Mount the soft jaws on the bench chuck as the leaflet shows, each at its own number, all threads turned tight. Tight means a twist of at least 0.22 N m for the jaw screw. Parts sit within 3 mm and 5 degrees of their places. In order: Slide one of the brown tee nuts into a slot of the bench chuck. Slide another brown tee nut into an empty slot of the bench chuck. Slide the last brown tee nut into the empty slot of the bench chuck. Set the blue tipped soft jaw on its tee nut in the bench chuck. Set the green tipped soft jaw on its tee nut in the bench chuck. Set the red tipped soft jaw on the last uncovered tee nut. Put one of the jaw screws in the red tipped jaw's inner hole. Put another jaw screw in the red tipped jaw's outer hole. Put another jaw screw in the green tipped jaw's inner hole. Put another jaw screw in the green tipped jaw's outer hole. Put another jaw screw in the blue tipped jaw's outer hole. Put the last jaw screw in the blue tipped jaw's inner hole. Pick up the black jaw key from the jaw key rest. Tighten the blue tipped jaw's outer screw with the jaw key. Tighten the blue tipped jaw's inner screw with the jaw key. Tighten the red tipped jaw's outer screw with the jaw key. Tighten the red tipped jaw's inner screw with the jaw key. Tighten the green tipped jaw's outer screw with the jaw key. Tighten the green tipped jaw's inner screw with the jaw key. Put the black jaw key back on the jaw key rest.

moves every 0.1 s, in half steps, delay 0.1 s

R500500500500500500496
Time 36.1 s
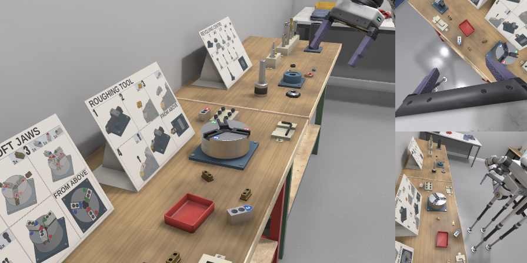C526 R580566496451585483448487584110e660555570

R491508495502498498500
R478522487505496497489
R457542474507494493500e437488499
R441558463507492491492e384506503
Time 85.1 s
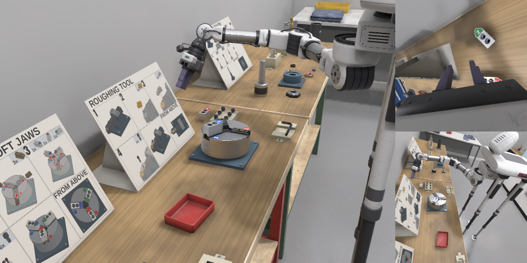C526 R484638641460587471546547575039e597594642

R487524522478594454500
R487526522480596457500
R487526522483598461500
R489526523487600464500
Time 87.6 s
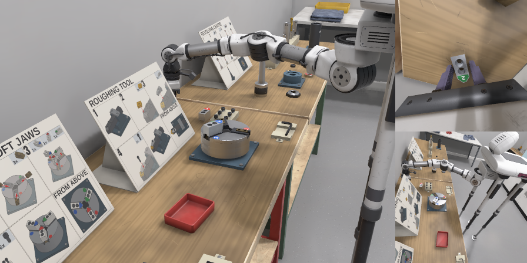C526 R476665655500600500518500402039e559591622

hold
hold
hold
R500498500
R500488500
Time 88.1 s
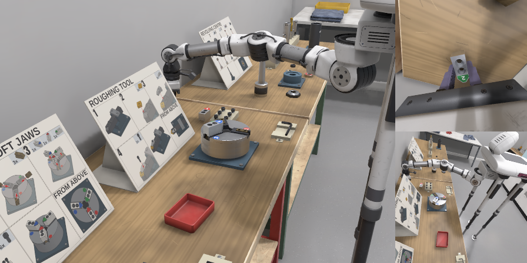C526 R476665655500600500518500402028e559591622

R500474500
R500468500
R502472500
R500482500
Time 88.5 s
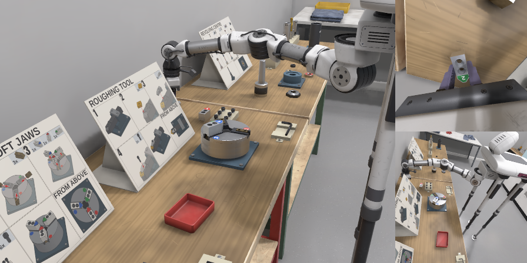C526 R476661655500600500518500402028e559589622

hold
hold
hold
R513490478500486500500
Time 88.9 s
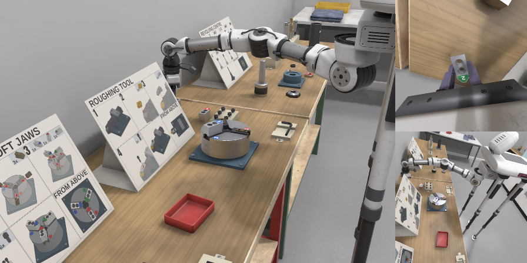C526 R476659655500600500518500402028e559588622

R529476454500470500500
R544464432500458500500
R552458417500452500500
R555456411500448500500
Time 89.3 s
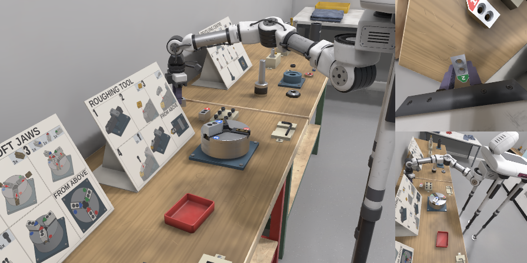C526 R482654644500600501540501408028e568580628

R558456409498446498500
R558456409498444498500
R556458409498444500500
R558464407498446500500e544486515
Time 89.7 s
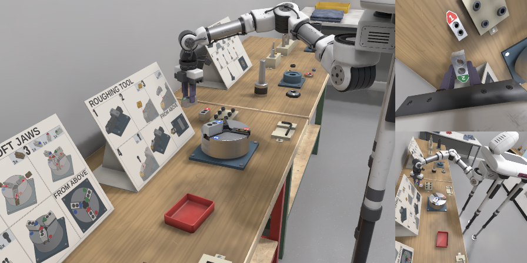C526 R494644624500600500573500431028e581568632

R558470405500446498500e540504518
R558476405500446498500e531498511
R558482403500446500500e523494505
R561486402498446500500e520518513
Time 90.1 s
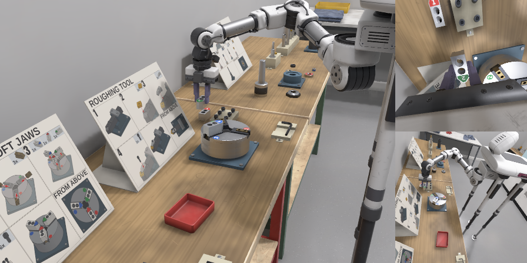C526 R507639604500600501594500465028e590566635

R560490404498446500500e510524512
R555496411500450498500e499512504
R548500420500456498500
R532510444498470500500
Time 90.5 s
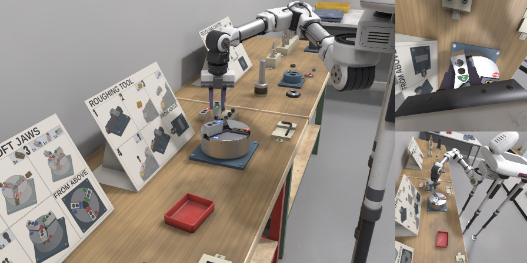C526 R519637585500600501600500502028e592568636

R516520472
R505516491
hold
hold
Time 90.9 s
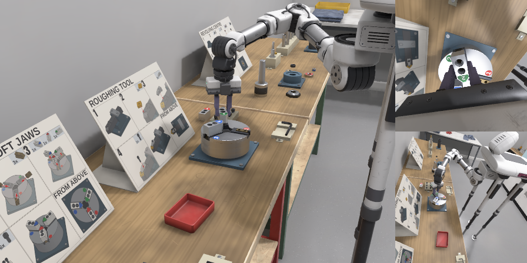C526 R522640579500600500599500511028e591569636

hold
R502502500
R504504503
R502506502
R500506500500498500500
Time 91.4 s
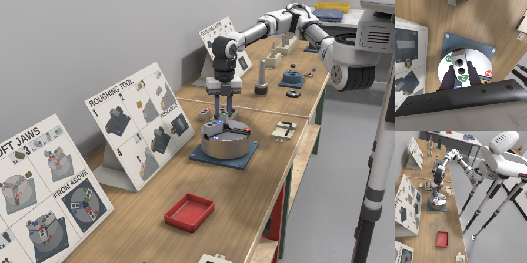C526 R523640579500600500599500511028e591569637

R500506500
R500506500
hold
R500502500
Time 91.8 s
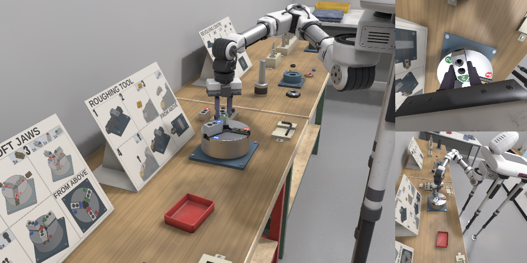C526 R523642579500600500599500512028e591570637

hold
hold
R500502500500500500511
hold
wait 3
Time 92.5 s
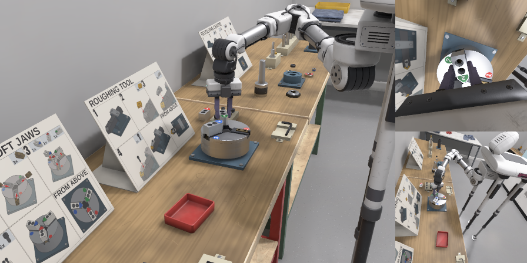C526 R523642579500600500599500512036e591570637

hold
R500484502500504500500
R499458506500512500500
R494450529500520500504
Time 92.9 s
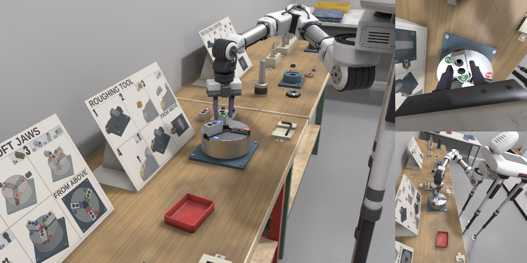C526 R523641579500600500599500511039e591570637

R487466565500524500500
R478492594500526500505
R474516609500528500500
R474532613500528500500
